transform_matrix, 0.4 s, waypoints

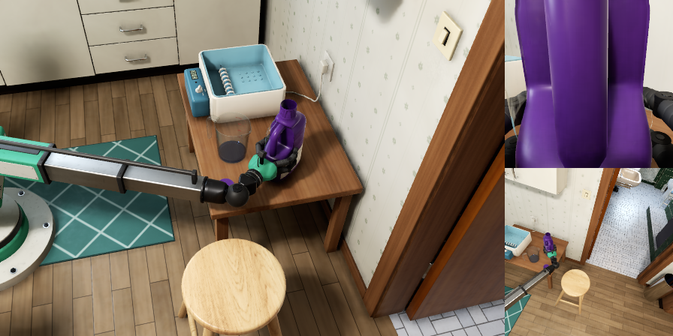R 1083 -230 105, 77 64 1, 64 -77 0, 82, tips 18 -52 146, 18 47 147, -18 46 146, -18 -52 146. Camera 668 -1299 1274, 19 64 -74, 97 -24 4
matrix: -0.013 0.643 0.765 1.083 -0.007 -0.766 0.643 -0.230 1.000 0.003 0.014 0.105; gripper: 0.082; thumb: 0.018 -0.052 0.146; index: 0.018 0.047 0.147; middle: -0.018 0.046 0.146; ring: -0.018 -0.052 0.146

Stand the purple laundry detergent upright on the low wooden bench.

matrix: -0.015 0.640 0.769 1.085 0.002 -0.769 0.640 -0.230 1.000 0.012 0.010 0.101; gripper: 0.101; thumb: 0.018 -0.061 0.147; index: 0.018 0.060 0.147; middle: -0.018 0.060 0.147; ring: -0.018 -0.060 0.147
